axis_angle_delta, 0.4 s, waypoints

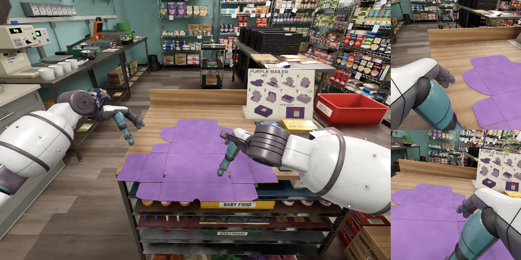R 761 -108 79, 27 36 -89, 94 -32 15, 119, tips 21 -14 152, 30 130 153, 6 130 155. L 916 253 81, -4 -54 -84, -100 1 4, 119, tips 21 14 152, 30 -130 154, 5 -130 155. Base. Head 0 31. Camera 226 0 514, 85 0 -52, 0 -100 0

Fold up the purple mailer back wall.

right position: -2.0 9.5 -0.6; rotation: 0.67 -0.72 -0.20 19.8; thumb: 0.0 0.0 0.0; index: 0.0 -0.1 0.0; middle: 0.0 0.0 0.0
left position: 5.7 -0.6 -1.4; rotation: -1.00 -0.09 0.01 20.1; thumb: 0.0 0.0 0.0; index: 0.0 0.0 0.0; middle: 0.0 0.0 0.0
base: 0.0 0.0 0.0
